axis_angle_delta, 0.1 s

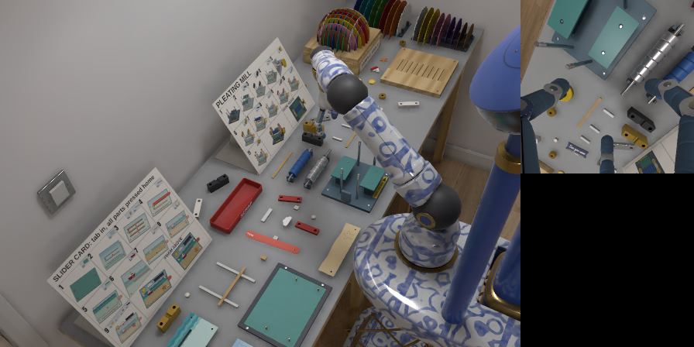R 467 -300 166, -20 -1 -98, 97 11 -20, 99, tips 0 -58 147, 50 29 147, -49 28 147. Base. Camera -65 815 1290, 42 -54 -73, -84 -53 -9

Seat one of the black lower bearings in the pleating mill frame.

position: 2.3 -1.2 -0.5; rotation: -0.05 0.12 0.99 16.1; gripper: 9.9; thumb: 0.0 0.0 0.0; index: 0.1 0.0 0.0; middle: 0.0 0.0 0.0
base: 0.0 0.0 0.0
